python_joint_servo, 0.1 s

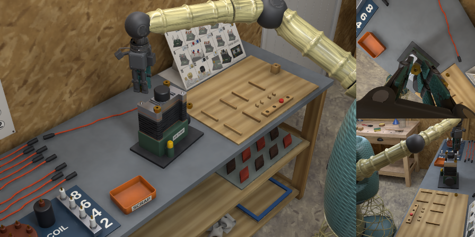R joints 117 9 75 65 -62 -92 -140, 855 90 284, 0 0 -100, 22 -98 0, 22. Torso joints 503. Camera 92 1217 1197, 38 -69 -62, -88 -48 -1
arm.servo_j([2.042, 0.161, 1.303, 1.128, -1.078, -1.612, -2.449])
arm.gripper.move(0.022)
torso.move(0.503)

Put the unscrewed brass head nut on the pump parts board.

arm.servo_j([2.079, 0.241, 1.269, 1.210, -1.057, -1.598, -2.211])
arm.gripper.move(0.000)
torso.move(0.502)
